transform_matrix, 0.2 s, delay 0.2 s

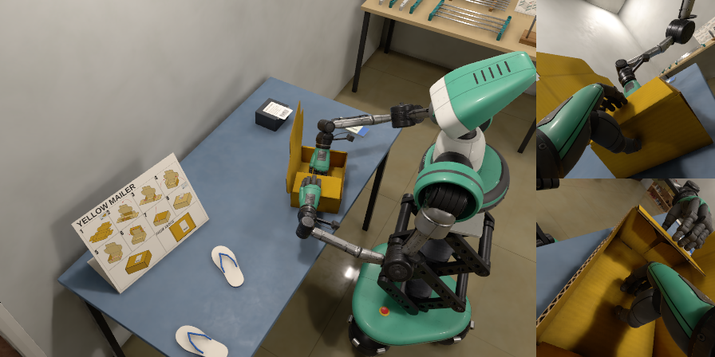R 476 -43 17, 0 0 -100, -17 99 0, 29, tips 15 25 124, 21 67 125, 4 71 125, -13 72 122, -27 74 109. L 466 97 92, 15 -72 -68, -13 67 -73, 70, tips 15 -4 125, 21 -89 125, 4 -89 125, -13 -89 122, -28 -92 108. Base. Camera 207 1252 1462, 24 -62 -74, -93 -37 0
right matrix: -0.985 -0.171 0.004 0.476 -0.171 0.985 0.002 -0.043 -0.005 0.001 -1.000 0.017; gripper: 0.029; thumb: 0.015 0.025 0.124; index: 0.021 0.067 0.125; middle: 0.004 0.071 0.125; ring: -0.013 0.072 0.122; little: -0.027 0.074 0.109
left matrix: -0.981 -0.128 0.145 0.466 -0.194 0.671 -0.716 0.097 -0.006 -0.731 -0.683 0.092; gripper: 0.070; thumb: 0.015 -0.004 0.125; index: 0.021 -0.089 0.125; middle: 0.004 -0.089 0.125; ring: -0.013 -0.089 0.122; little: -0.028 -0.092 0.108
base: 0.000 0.000 0.000

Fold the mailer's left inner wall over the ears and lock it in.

right matrix: -0.985 -0.172 -0.001 0.475 -0.172 0.985 0.001 -0.045 0.001 0.002 -1.000 0.005; gripper: 0.034; thumb: 0.015 0.023 0.124; index: 0.021 0.070 0.125; middle: 0.004 0.072 0.125; ring: -0.013 0.073 0.122
left matrix: -0.983 -0.136 0.122 0.471 -0.183 0.736 -0.652 0.095 -0.001 -0.663 -0.749 0.086; gripper: 0.066; thumb: 0.015 -0.002 0.125; index: 0.021 -0.082 0.126; middle: 0.004 -0.084 0.126; ring: -0.013 -0.085 0.122; little: -0.028 -0.085 0.109
